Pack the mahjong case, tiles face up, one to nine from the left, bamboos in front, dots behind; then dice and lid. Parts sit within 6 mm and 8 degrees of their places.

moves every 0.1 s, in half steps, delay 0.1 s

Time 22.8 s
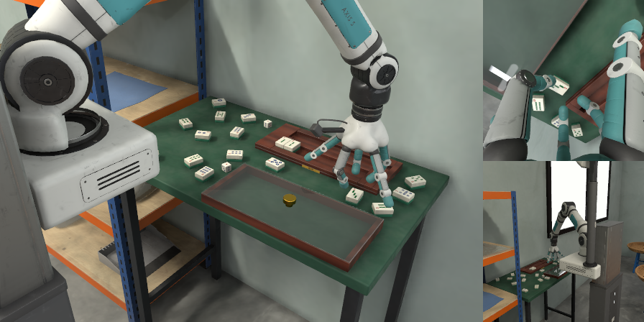C531 R564640462499600501578500563051t500466646i610464632m520527646r480527646l387463629e498505434

R503508493
R499500497i503499498
hold
hold
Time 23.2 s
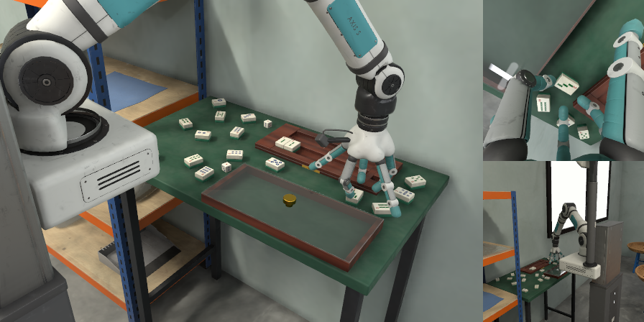C531 R566643459500600501577500564051t500466646i610464632m520527646r480527646l387463629e499507434

hold
R497510501i501500499
R497522501500498500500
R497526501
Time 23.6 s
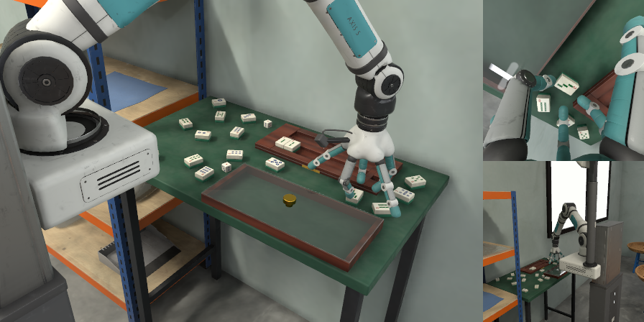C531 R566643459500600500577500563051t500466646i612464630m520527646r480527646l387463629e499507434

R500520500t500501500m499499500r501499500
Rt500505500m497497500r503496500
R499502497m497497500
Rt500505500m497497500r503496500
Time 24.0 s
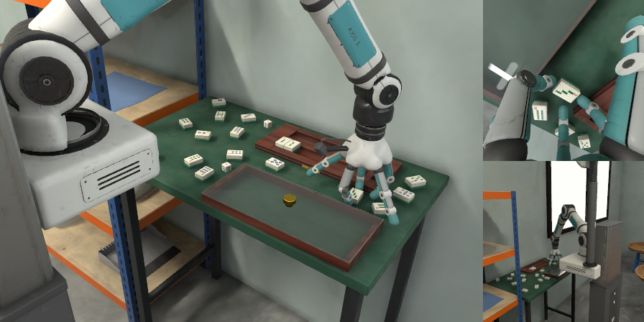C531 R566648459500600500577500564048t500468646i612464629m519526646r481526646l387463629e501510435

R498498499t500501500m500499500r500499500
Rt500501500i498500502m500499500r501499500l501500501
R498494499t500502500i497501503m499499500l502501502
R498480499i496501504l503501502
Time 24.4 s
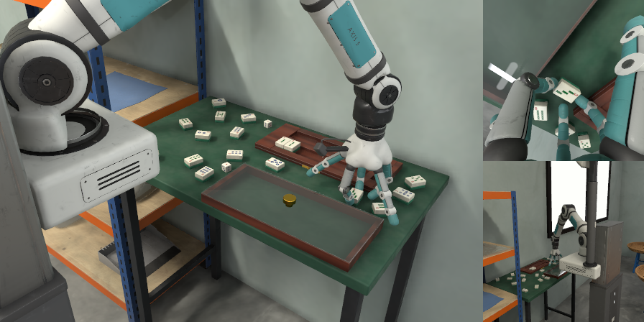C531 R566648459500600500577500564041t500472647i612464630m517524646r483523646l387463629e501510435

R495462507t500502499m499498499r501499499l502501502
R480446535503504499500m499497499l502501502
R462440566506506496500i500500499r501499500l503501502
R448456593506506496500l501500501
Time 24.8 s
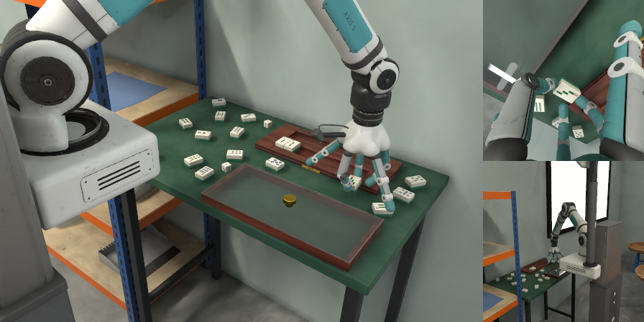C531 R563640464501600502578498563039t500473646i609465633m517524646r485522646l390465632e498506435

R442478608506506496500i501500499l501500500
R439492615506506496500l501500501
R439496613506506496500
R442502608506506496500
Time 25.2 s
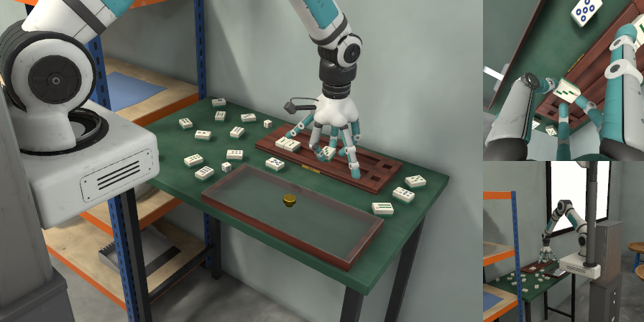C531 R551635488505600506580493559039t500472646i606466635m517523646r485521646l392465633e489501444

R448508599508506497500
R463516569505506498500l499500499
R479520537505504498500
R493514512
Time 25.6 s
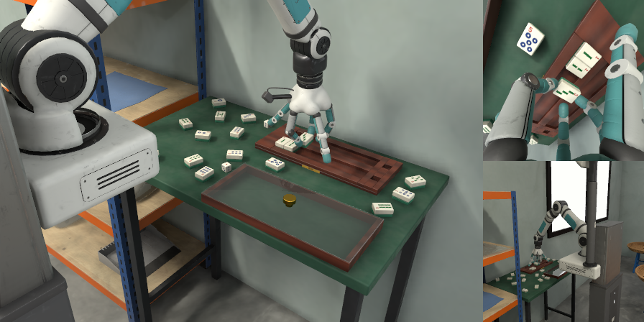C531 R542638506507599508583489555039t500472646i607466635m517523646r485521646l393465634e484502453

Rl501500500
R499498497
hold
R499500497
R499510497501500503500
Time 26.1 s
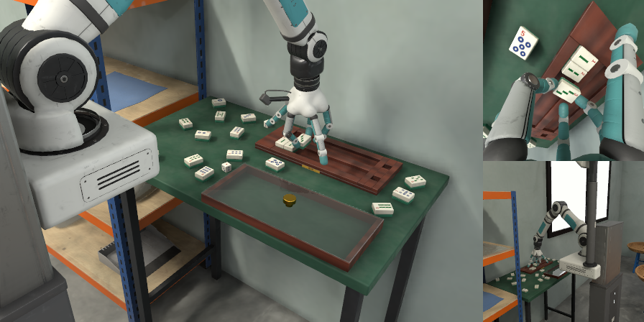C531 R541639507508599510583488555039t500472646i607466635m517523646r485521646l393465634e484503454

R499518497
R499520497
R499516497502500501500
R498510495
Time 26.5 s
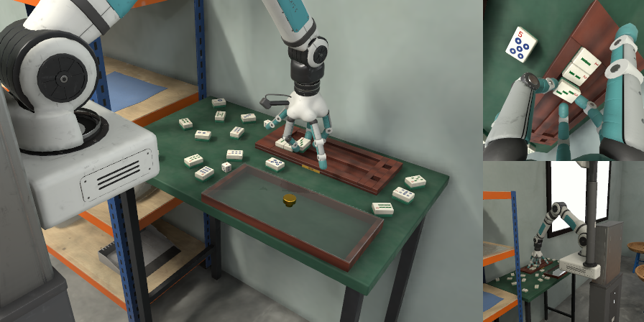C531 R541643507506599510583489555039t500472646i607466635m517523646r485521646l393465634e485505455

R496502494
R497502497496500505500
R499504502490500509500t500501500i502499498m499498500
R500506504488500508500i501500499m500499500
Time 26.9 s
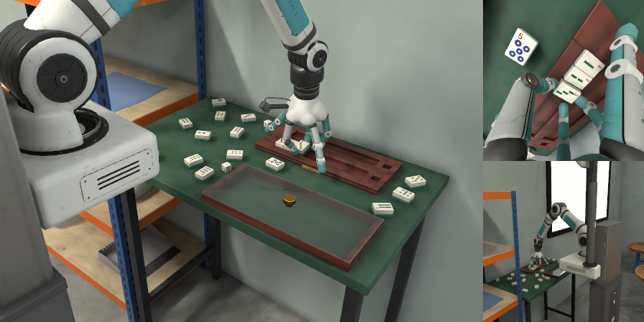C531 R541644506505599510583491555039t500473646i607466635m517524647r485521646l393465634e486506455

R500504504490500507500t500499500i501500500m500499500
R499502502494500504500i501500499m501500499r499501500
Rt500498500m501501499
Ri500499500r499502500
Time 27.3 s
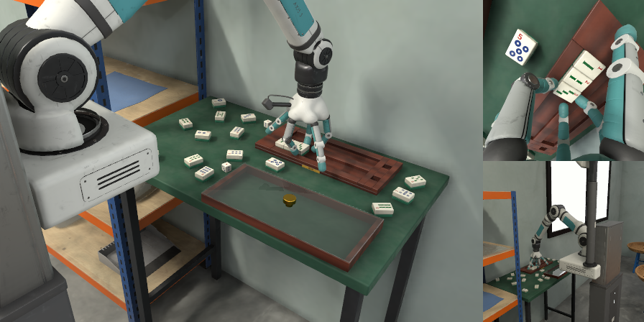C531 R541646507500600502583499555039t500473646i606466635m517524647r485522646l393465634e487510458

Rt500495500i498500502m502503500r498503500
Rt500493501i499500501m502503500r498503500
Rt500493501i501500500m501502500
R498488499502502501500
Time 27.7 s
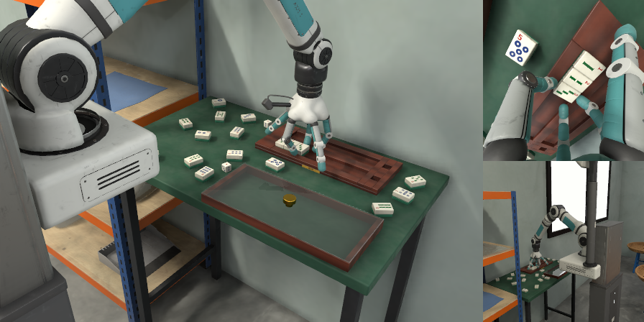C531 R541646507500600502583499555046t500469646i605466636m519527646r483524646l393465634e487510458

R497472501502506501500t500496501r499501500
R475458511500528500500t500500501i503499498r498502500l498499499
R440454526499556502500t500501500i505499496l496499497
R410464541499572502500i505498495m501500500l496499497
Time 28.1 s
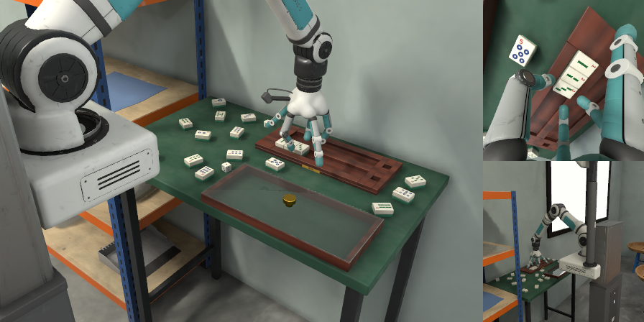C531 R539641508500600503588499547051t500465647i606465635m519527646r482526646l392465633e485507457

R395476550499574502500i504499496l497499497
R387488553499572502500t500501500i503499497
R387492553499570502500i503499498l498499499
R388496551499568502500
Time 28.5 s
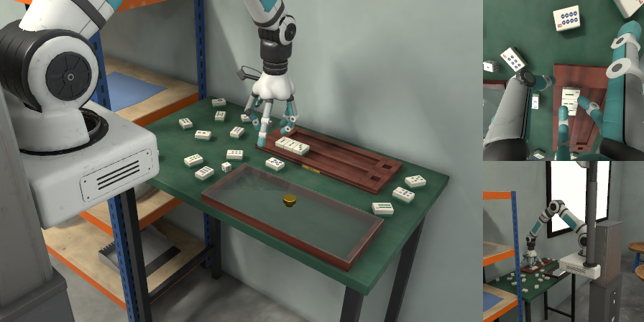C531 R518636519500600502600500496051t500466647i609465633m520527646r480527646l389464630e473500461

R388496551499566502500i503499497
R388498551499566502500
R388500551501568503500l499500499
R388502551501568503500
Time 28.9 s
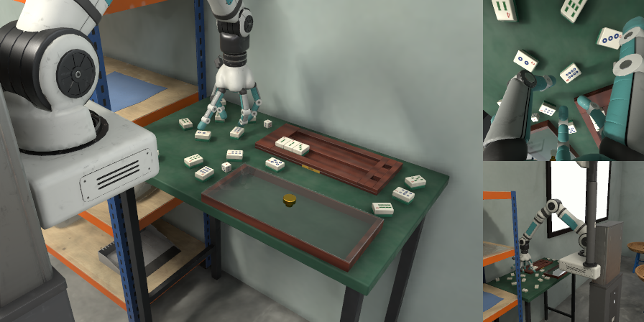C531 R494635530500600501586500449051t500467647i612464630m520527646r480527646l388463630e461498467

R388504551499570502500
R392510551500572500500
R398520547502574501500
R423524536502564501500
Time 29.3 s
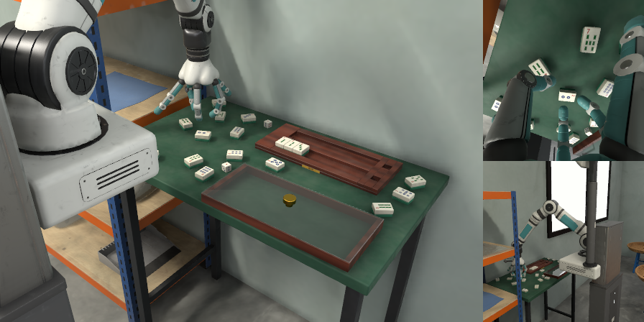C531 R470637541501600500550500413051t500467647i613463629m520527646r480527646l388464630e450500473

R457526518499546502500
R484518506501526503500
R496508498502510501500
hold
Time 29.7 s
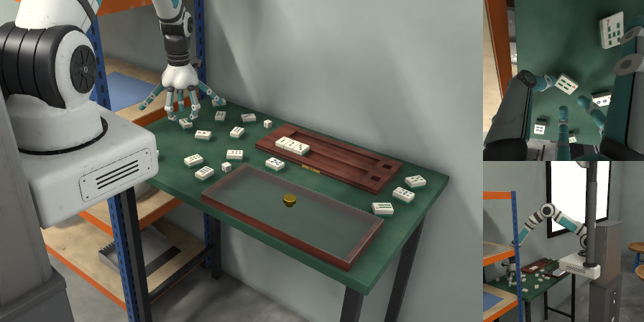C531 R459642547500600500516500401051t500467647i613463629m520527646r480527646l389464630e445505478

hold
hold
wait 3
R502496496
hold
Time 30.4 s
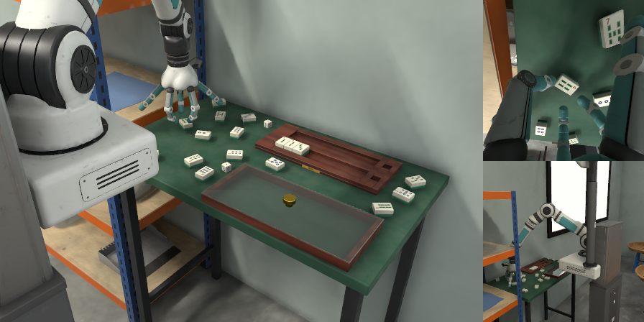C531 R459643547500600500516500401051t500467647i613463629m520527646r480527646l389464630e445505478

R501498498
hold
R501500498
R501510498
R499522497
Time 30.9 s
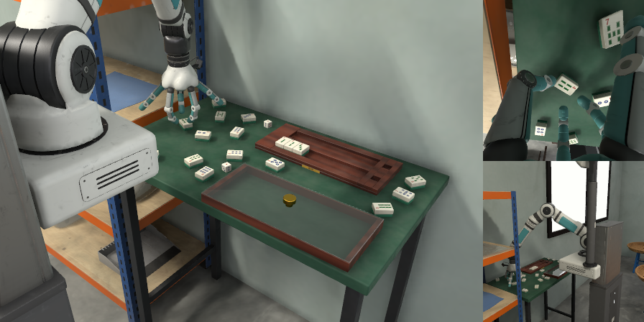C531 R459643547500600500516500401051t500467647i613463629m520527646r480527646l389464630e445505478

R499524497
R501518498t500502500m499499500r501499500
R502510496t500505500m497497500r503496500
Rt500505500
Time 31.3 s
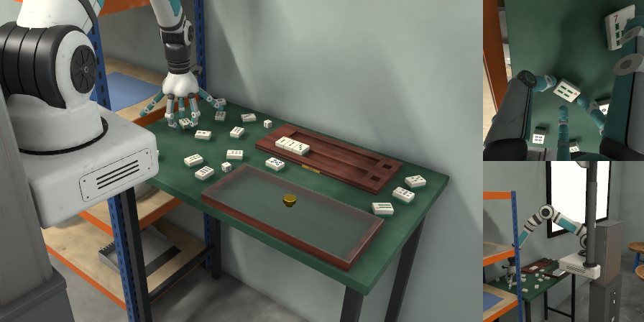C531 R459648547500600500516500401049t500468647i613463629m520527646r481527646l389464630e445508480

Rt500505500m498497500r503496500
Rm498496500
Rt500502499i498500501m499499500l500500499
R499494497i497501503l501500500
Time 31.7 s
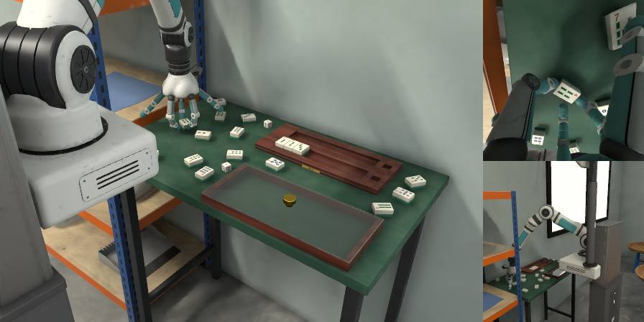C531 R459648547500600500516500401040t500473647i613463629m517524647r484522646l389464631e445508480

R501478498500498500500t500503499i496501503m499498499l501500501
R507460494500488500500i497501503
R535446480503464499500t500502500i497501502r500499500
R565440465503444497500l499500499
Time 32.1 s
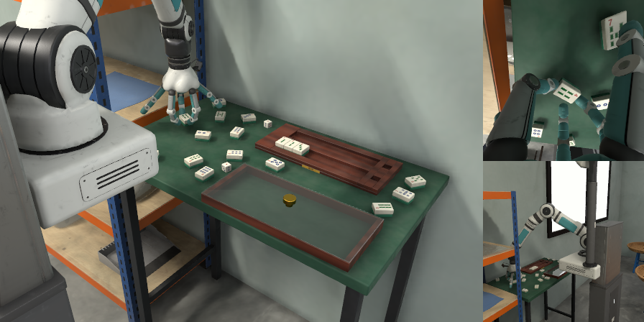C531 R460643546500600500523500403039t500474646i609464633m517524647r484522646l391464633e445506479

R589450452502436496500
R600468446502434496500
R606482444502436496500l501500501
R607488445500438496500
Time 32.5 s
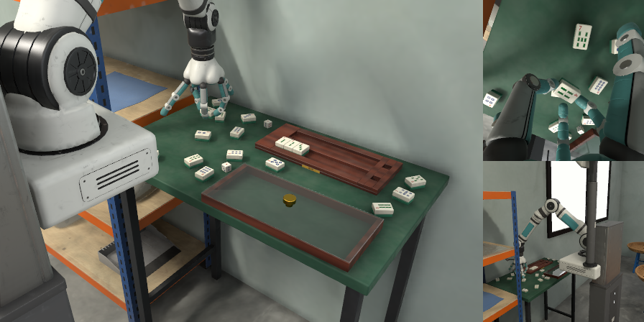C531 R479634536502600503564501423039t500473647i607465634m517524647r484521646l391464632e452497470

R606494442501440494500
R606496442501440494500i500500501l500500499
R606496442501440494500
R607498445501440494500
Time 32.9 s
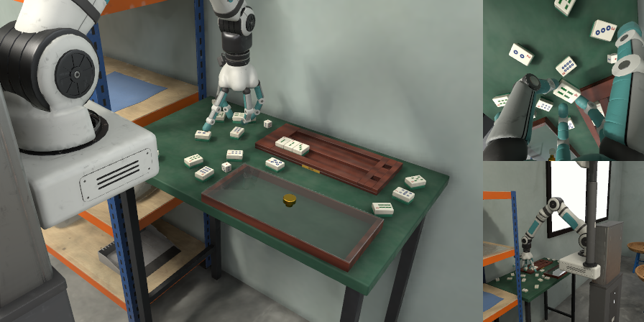C531 R502633525503600505591499459039t500473647i608465633m517524647r484521646l392465634e463496463

R607500445501440494500i501500499
R608500443499440493500
R608502443499438493500
R606506444500436491500
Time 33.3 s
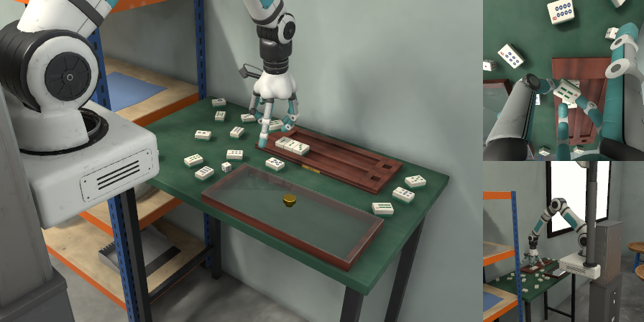C531 R526633513505600507600495502039t500473647i607465635m517524647r484521646l395466636e473497457

R599514448500434491500
R586520453498434490500
R556524468499450493500
R524520484500470496500
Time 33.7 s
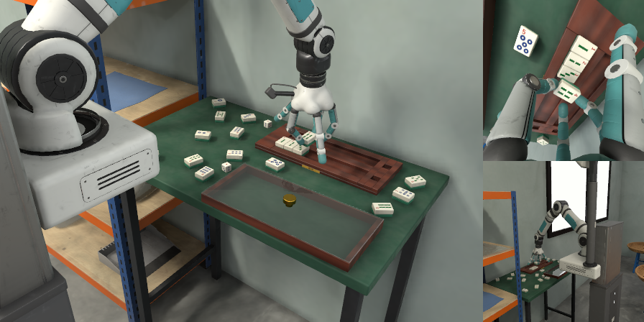C531 R545637503507599509588490547039t500473647i606466635m517524647r484521646l395466636e484502452

R506510496500486496500
hold
hold
hold
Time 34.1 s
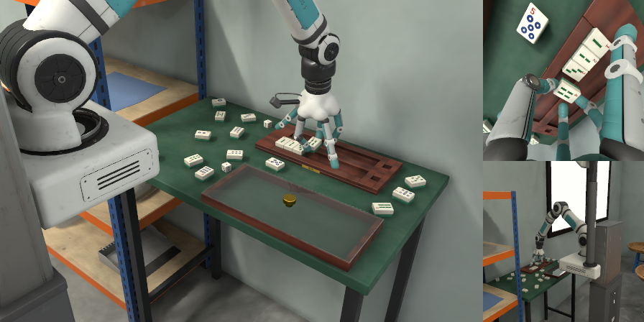C531 R547639502508599510583488555039t500473647i606466635m517524647r484521646l395466636e486504452

hold
hold
R498498499
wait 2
R499500497
R496510498
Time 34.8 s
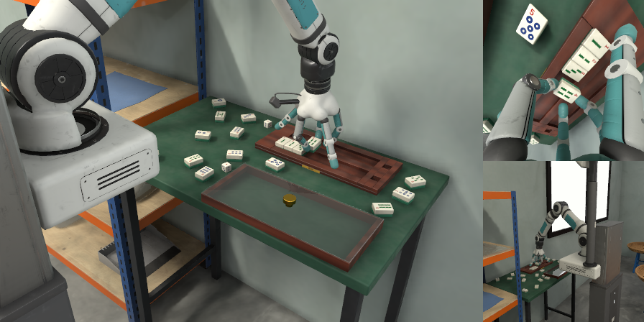C531 R547639502508599510583488555039t500473647i606466635m517524647r484521646l395466636e486504452

R496520498500502500500
R496520498
R496516498
R495510496
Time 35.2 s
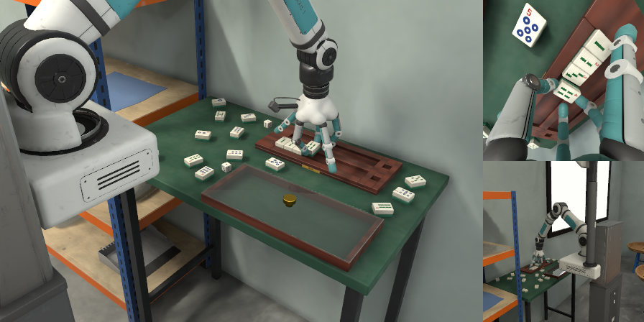C531 R546643503508599509583488554039t500473647i606466635m517524647r484521646l395466636e487506453

R496504494
R499502497496500505500
R502504501490500509500t500501500l496499497
R500504504489500510500i501500499m500499500l499500499
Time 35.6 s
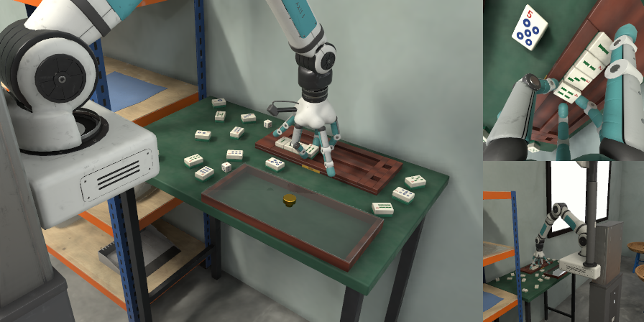C531 R546645502507599508583490554039t500474647i606466635m517524647r484521646l395466636e488507454

R499502506490500509500t500499500i501500500m501500500l501500500
Rm500501500r499501500l501500501
Rt500498500m501501500l503501502
Ri500499500m501501500r499502500
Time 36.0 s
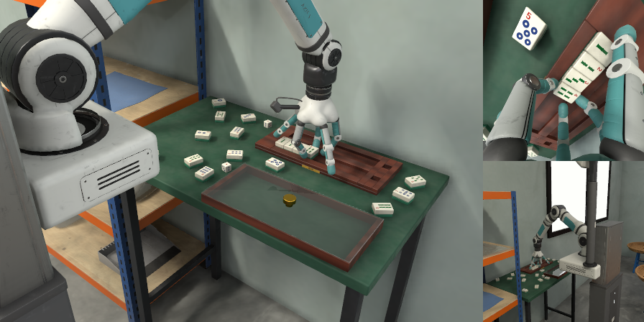C531 R546645503501600501584499555040t500473647i606466636m518525647r484521646l395466636e489511456

Rt500496500i500499500m502502500r498503500l502501502
Rt500492500i502499498m503503500r497505500l498499498
Rt500492500i504499497m502502500l493498494
Rt500493500i505499496
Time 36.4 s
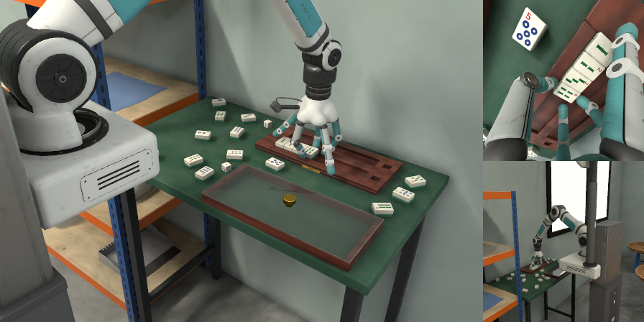C531 R546646503501600501584499555047t500469647i607465635m519527647r482524646l396466637e489511456

R499490497i506498494m500499500l491497493
R501474498i504499496
R520462489t500502500i503499497l494498494
R554462471500498500500t500503500
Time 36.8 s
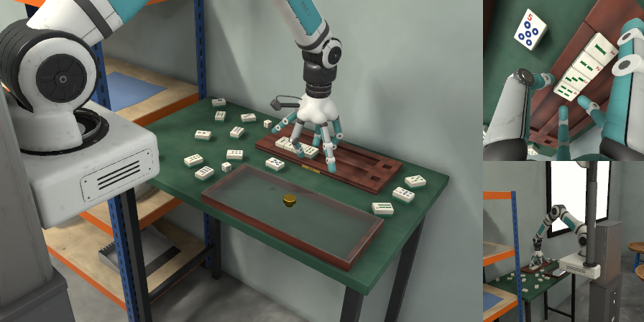C531 R546643503501600501584498555054t500463647i611464631m520527647r480527646l391464632e488510456

R587470457t500503500
R602482451499498502500
R605492450t500501500
R605496450500498500500
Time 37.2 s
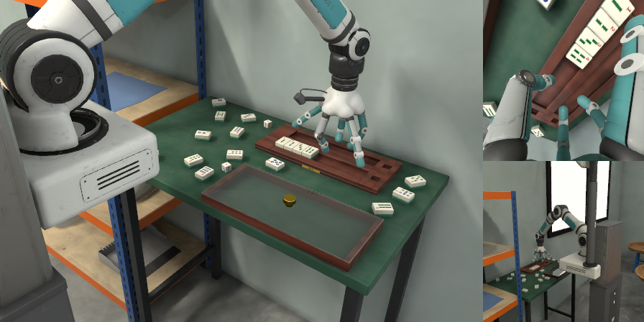C531 R562637496500600501583499556051t500466646i613463629m520527647r480527646l388463629e494512450

R605498450
R606500448498498499500
R598506451
R589512456
